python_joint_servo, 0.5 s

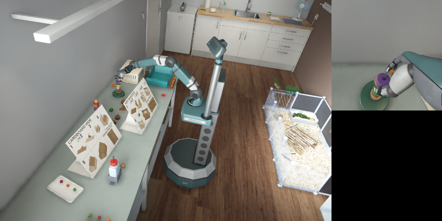R joints 6 42 71 24 35, 798 -44 932, 21 33 -92, 84 -55 0, 31, tips 14 14 124, 15 79 125, 6 43 71. Torso joints 514. Base. Camera -3 1747 2074, 14 -79 -60, -97 -23 8
arm.servo_j([0.103, 0.732, 1.247, 0.419, 0.616])
arm.gripper.move(0.031)
arm.move_thumb(0.014, 0.014, 0.124)
arm.move_index(0.015, 0.079, 0.125)
arm.move_middle(0.006, 0.043, 0.071)
torso.move(0.514)
base.move(0.000, 0.000, 0.000)

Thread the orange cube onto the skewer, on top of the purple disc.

arm.servo_j([0.115, 0.703, 1.261, 0.433, 0.613])
arm.gripper.move(0.032)
arm.move_thumb(0.015, 0.014, 0.124)
arm.move_middle(0.006, 0.044, 0.074)
